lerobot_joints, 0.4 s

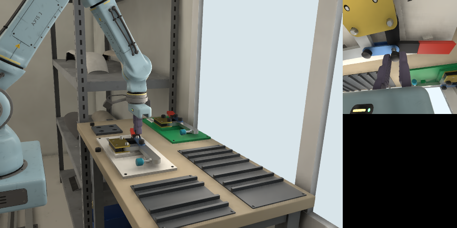R joints -8 28 -3 123 -5 34 -7, 474 41 59, 0 0 -100, -1 100 0, 17. Torso joints 529. Base. Camera 160 -897 352, 41 88 -24, 91 -42 3
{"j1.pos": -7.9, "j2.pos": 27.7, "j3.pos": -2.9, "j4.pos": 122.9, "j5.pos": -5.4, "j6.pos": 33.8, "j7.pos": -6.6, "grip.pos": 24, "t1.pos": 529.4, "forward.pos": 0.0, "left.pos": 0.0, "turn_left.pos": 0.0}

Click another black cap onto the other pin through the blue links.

{"j1.pos": -7.6, "j2.pos": 28.2, "j3.pos": -3.0, "j4.pos": 123.3, "j5.pos": -5.2, "j6.pos": 33.0, "j7.pos": -6.7, "grip.pos": 0, "t1.pos": 529.4, "forward.pos": 0.0, "left.pos": -0.1, "turn_left.pos": 0.0}
